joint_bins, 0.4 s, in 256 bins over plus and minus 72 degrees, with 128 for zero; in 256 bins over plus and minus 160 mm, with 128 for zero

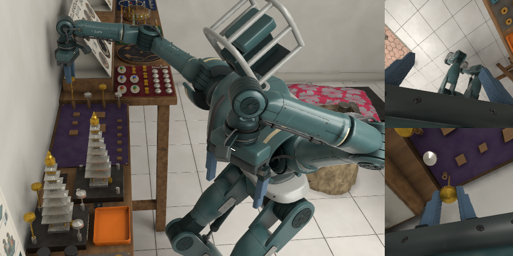R joints 124 69 -118 59 -82 99 -158, 447 -593 143, 0 0 -100, 55 83 0, 26. L joints 3 127 27 97 -49 109 -136, 323 382 337, 2 3 -100, 37 -93 -2, 110. Torso joints 266. Base. Camera 728 939 923, -40 -74 -55, -90 44 6

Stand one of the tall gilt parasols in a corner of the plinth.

131 123 128 150 135 127 148 0 128 128 128 128 128 128 128 255 127 128 128 128
